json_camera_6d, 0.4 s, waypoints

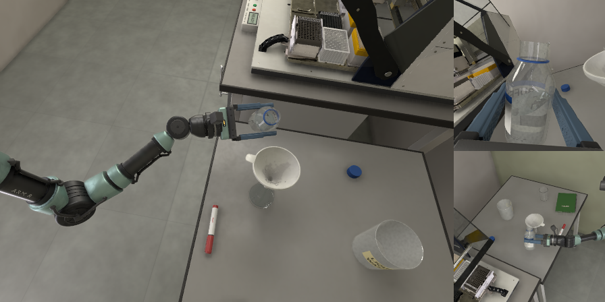R 116 -85 640, 99 -11 12, 11 99 1, 64. Camera 713, 5 -50 -86
{"arm": {"position": [0.116, -0.085, 0.640], "rotation": [0.124, -0.001, -0.992, 0.108, 0.994, 0.012], "gripper": 0.064}}

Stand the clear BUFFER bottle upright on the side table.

{"arm": {"position": [0.110, -0.062, 0.731], "rotation": [0.062, -0.444, -0.894, 0.150, 0.890, -0.431], "gripper": 0.059}}
